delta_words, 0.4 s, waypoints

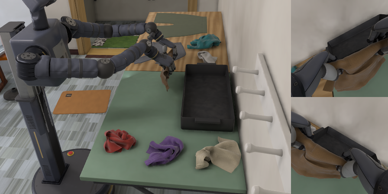R 75 871 1573, 8 98 20, 99 -6 -12, 0, tips 18 47 120, 20 64 125, 4 56 123, -13 54 121, -28 59 109. L 98 871 1713, 3 98 -22, -99 5 12, 0, tips 17 -44 122, 20 -59 125, 4 -57 125, -13 -60 121, -28 -57 109. Base. Camera 1019, -3 55 83, 100 6 0

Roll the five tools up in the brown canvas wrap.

R right 14 up 16 near 4 tipright 1 open 1t502524486i500478492m500495498r500498499l500500500 L right 14 up 16 tipright 1t503471483i500519492m501509496r501502499l500501500 B500500500
